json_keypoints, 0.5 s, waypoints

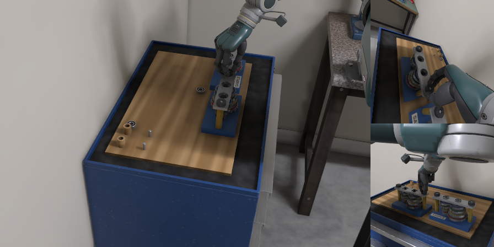R 420 -203 124, 2 2 -100, 65 76 3, 19, tips 15 30 124, 24 64 125, 6 64 126, -10 41 57, -22 41 51. Base. Camera 334 950 831, 14 -77 -62, -98 -21 3
{"arm": {"points": [418.2, -205.4, 243.5, 407.8, -217.5, 123.0, 432.8, -188.1, 124.1], "thumb": [15.1, 30.2, 124.2], "index": [24.0, 63.7, 125.3], "middle": [6.4, 64.1, 125.5], "ring": [-10.2, 41.0, 56.8], "little": [-21.8, 41.4, 51.5]}, "base": [0.0, 0.0, 0.000]}

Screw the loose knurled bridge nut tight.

{"arm": {"points": [415.6, -201.5, 242.9, 407.7, -203.7, 122.6, 431.1, -199.8, 123.3], "thumb": [17.7, 42.1, 120.3], "index": [22.6, 56.4, 123.6], "middle": [6.2, 57.1, 123.1], "ring": [-10.0, 43.5, 55.4], "little": [-21.6, 42.1, 50.7]}, "base": [0.0, -0.1, 0.000]}
